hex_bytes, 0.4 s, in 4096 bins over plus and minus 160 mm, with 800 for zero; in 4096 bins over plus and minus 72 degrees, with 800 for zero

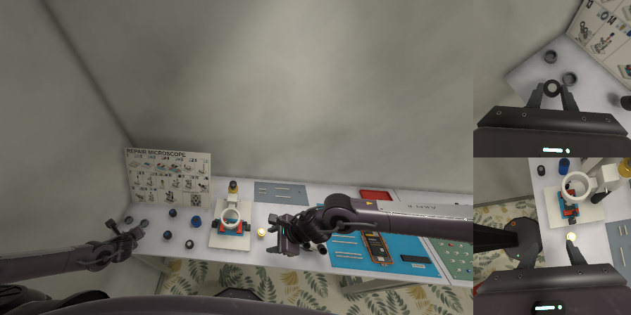R 121 640 191, -40 91 10, 18 -3 98, 56. L -458 783 261, -37 79 49, 79 -1 61, 35. Base. Head 5 48. Camera 837, 0 74 67, 100 0 0

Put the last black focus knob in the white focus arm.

B79767B827608EA8DB7DFA619927EA99F82060BFF4800800800800800
